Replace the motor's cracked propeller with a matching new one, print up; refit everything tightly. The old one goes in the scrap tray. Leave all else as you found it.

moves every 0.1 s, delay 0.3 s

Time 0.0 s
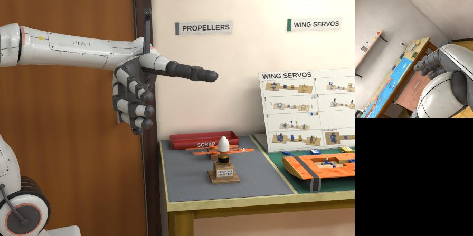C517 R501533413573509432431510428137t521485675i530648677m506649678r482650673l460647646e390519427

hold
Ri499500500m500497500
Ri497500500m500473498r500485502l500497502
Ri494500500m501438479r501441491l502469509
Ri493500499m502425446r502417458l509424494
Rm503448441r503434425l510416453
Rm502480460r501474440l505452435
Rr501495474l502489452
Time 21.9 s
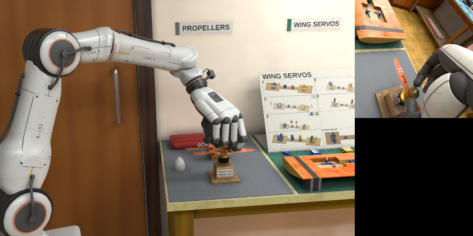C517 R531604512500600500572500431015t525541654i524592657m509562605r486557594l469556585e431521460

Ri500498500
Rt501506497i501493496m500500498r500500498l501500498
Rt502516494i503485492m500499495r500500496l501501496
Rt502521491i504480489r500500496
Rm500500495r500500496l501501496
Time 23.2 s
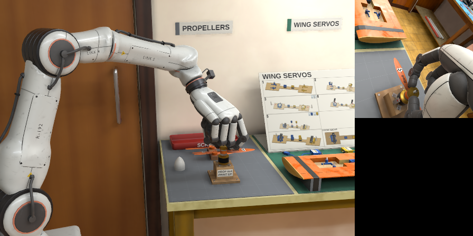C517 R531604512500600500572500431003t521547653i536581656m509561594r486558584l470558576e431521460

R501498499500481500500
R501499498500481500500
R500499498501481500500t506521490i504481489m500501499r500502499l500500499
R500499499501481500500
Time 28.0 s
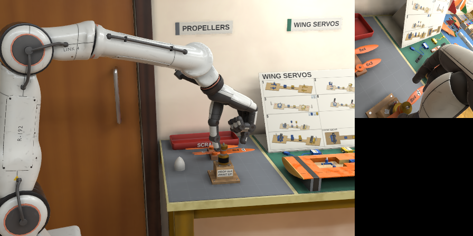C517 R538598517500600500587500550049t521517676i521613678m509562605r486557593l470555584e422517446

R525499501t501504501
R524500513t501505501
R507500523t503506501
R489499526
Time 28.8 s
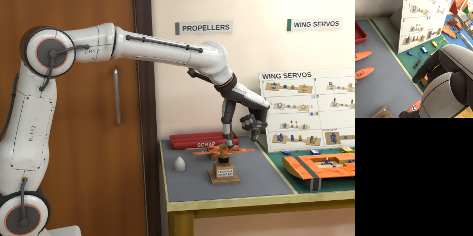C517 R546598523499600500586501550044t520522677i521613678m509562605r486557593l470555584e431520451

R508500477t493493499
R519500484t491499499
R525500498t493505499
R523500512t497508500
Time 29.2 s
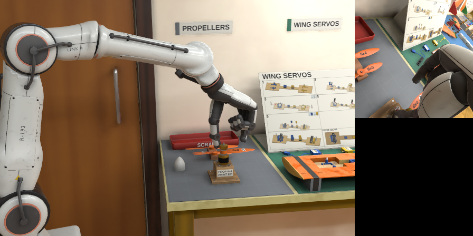C517 R538598519500600500587500550048t528518677i521613678m509562605r486557593l470555584e424517446

R508500523t500507500
R490499525t502506500
R477498512t504502500
R473498495t504499501
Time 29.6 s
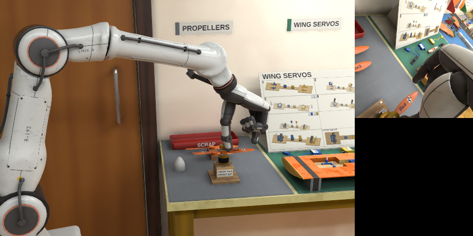C517 R547598518499600500586501550050t517516676i521613678m509562605r486557593l470555584e431519449

R481499481t503495501
R493500475t499491501
R508501477t495492500
R519500483t491497500
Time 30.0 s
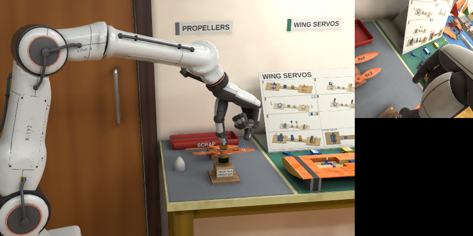C517 R542598524500600500586500550039t521528676i521613678m509562605r486557593l470555584e427518449

R525500497t492504500
R524500512t495509500
R509500523t499509500
R490500526t502507500
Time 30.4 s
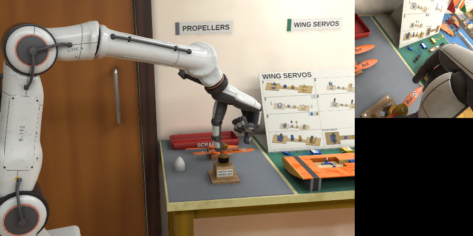C517 R542598515500600500587500550056t523510677i521613678m509562605r486557593l470555584e426518447

R476499512t504503500
R473499494t504500500
R481499480t502495500
R490500475t498491500
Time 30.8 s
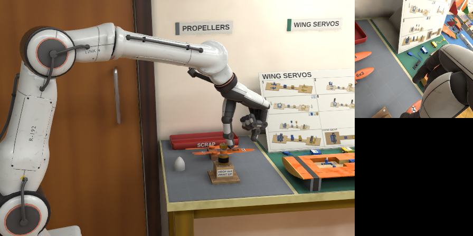C517 R547598522499600500586501550046t516521676i521613678m509562605r486557593l470555584e432520451

R497500481t495494500
hold
Rt497500500
Rt498501500
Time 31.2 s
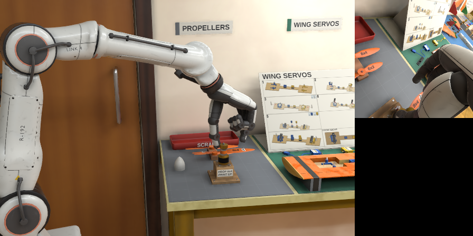C517 R538598519500600500587500550047t525519677i521613678m509562605r486557593l470555584e423517446

hold
Rt500502500
Rt500502500
R502499498t500503500
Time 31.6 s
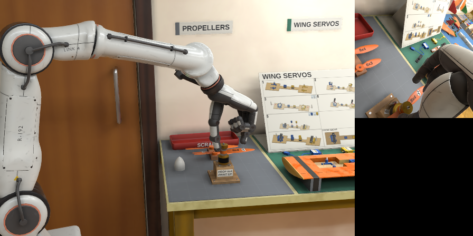C517 R538598517500600500587500550049t520517676i521613678m509562605r486557593l470555584e423517446

R511499494t501503500
R520499493
R525499502t502505500
R521499515t503505500
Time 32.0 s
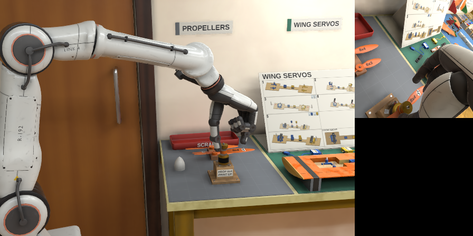C517 R538598516500600500587500550049t520518676i521613678m509562605r486557593l470555584e423517446

R505500524t503503500
R488499525
R477498511t500498500
R474498493
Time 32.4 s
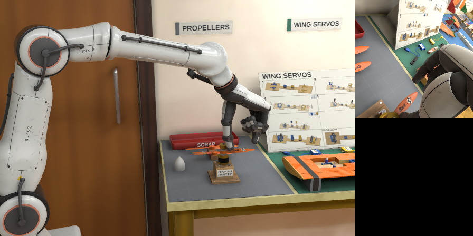C517 R546598517499600500586501550046t519520676i521613678m509562605r486557593l470555584e431519449

R482499480t499497500
R492500476t497496500
R498500483
R500499493t496502500
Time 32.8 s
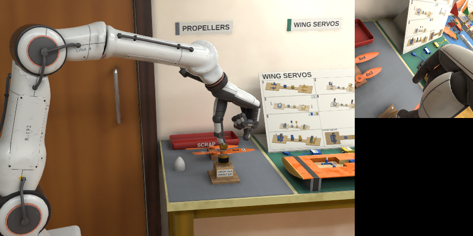C517 R541598524500600500587500550043t524523676i521613678m509562605r486557593l470555584e426518449

hold
Rt499502500
hold
Rt500502500
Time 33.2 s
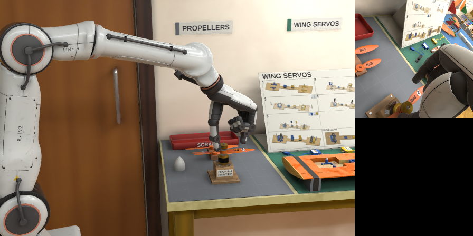C517 R538598517500600500587500550048t521518676i521613678m509562605r486557593l470555584e422517446

Rt500503500
R499500499
R496499498t501503500
R494499496t501501500i500497494
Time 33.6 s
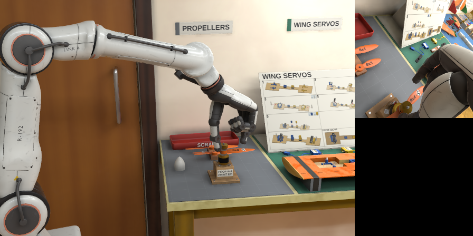C517 R538598517500600500587500550048t520518677i521613678m509562605r486557593l470555584e423517446

R495499496i501491484
R497499497500500499500t501499500i502489480
R497499497i502490486
R496500496501500499500t500499500i502490495
